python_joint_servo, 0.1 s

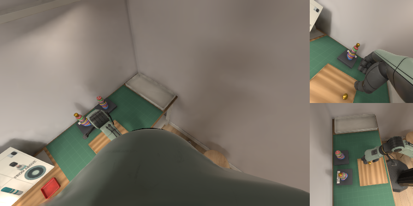R joints -40 2 126 2 -90 0, 422 321 271, -1 2 -100, 75 66 1, 38, tips 19 28 149, 30 85 150, 8 85 150, -13 49 79. Torso joints 816. Base. Camera 99 -9 980, 53 -7 -84, -13 -99 0
arm.servo_j([-0.691, 0.031, 2.191, 0.038, -1.570, -0.006])
arm.gripper.move(0.038)
arm.move_thumb(0.019, 0.028, 0.149)
arm.move_index(0.030, 0.085, 0.150)
arm.move_middle(0.008, 0.085, 0.150)
arm.move_ring(-0.013, 0.049, 0.079)
torso.move(0.816)
base.move(0.000, 0.000, 0.000)

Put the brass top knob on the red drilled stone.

arm.servo_j([-0.703, 0.014, 2.223, 0.048, -1.596, -0.058])
arm.move_thumb(0.019, 0.028, 0.148)
arm.move_index(0.031, 0.085, 0.150)
